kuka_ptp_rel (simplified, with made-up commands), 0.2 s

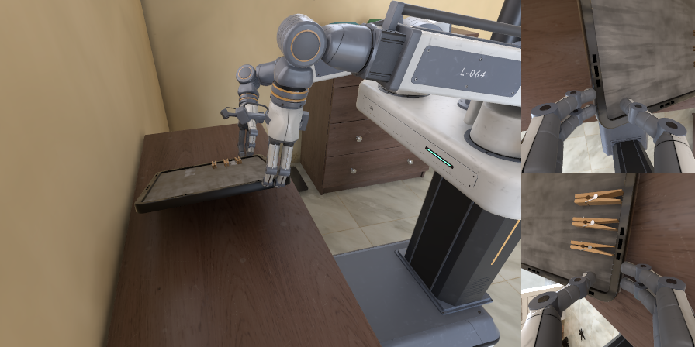R joints 22 76 56 49 -88 55, 523 -163 38, 18 75 -64, 17 -67 -73, 30, tips 0 -24 145, 12 24 147, -12 23 146. L joints -6 101 22 2 -91 86, 525 114 154, 18 -5 -98, -18 -98 2, 30, tips 0 24 146, 12 -23 147, -12 -22 146. Torso joints 597. Camera 645 587 492, -17 -80 -57, -97 22 -3

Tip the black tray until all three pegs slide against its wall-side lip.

R: PTP_REL {A1 0.38, A2 -0.28, A3 2.2, A4 0.70, A5 -0.61, A6 -0.33}
R: GRIP(15.0)
R: SET_index({index_x 0.0, index_y -1.8, index_z -0.7})
L: PTP_REL {A1 -0.64, A2 0.36, A3 2.1, A4 -0.90, A5 -0.68, A6 0.36}
L: GRIP(15.0)
L: SET_middle({middle_x 0.0, middle_y -0.9, middle_z -0.3})
